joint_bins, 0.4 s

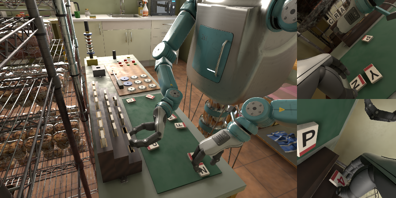R joints 45 -6 -91 65 -55 -40 24, 503 182 104, 98 1 -19, 0 100 5, 28, tips 15 23 125, 21 66 126, 4 67 126. L joints 4 77 -55 133 -6 -52 84, 300 303 45, 2 0 -100, -100 4 -2, 39, tips 15 -20 124, 21 -74 125, 4 -73 125. Torso joints 352. Base. Camera 597 563 501, -30 -79 -53, -94 33 3

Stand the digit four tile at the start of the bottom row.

127 126 128 123 124 130 133 36 128 128 128 128 128 128 128 128 128 127 124 127 123 126 129 127 103 128 128 128 128 128 128 128 128 128 128 128 128 128
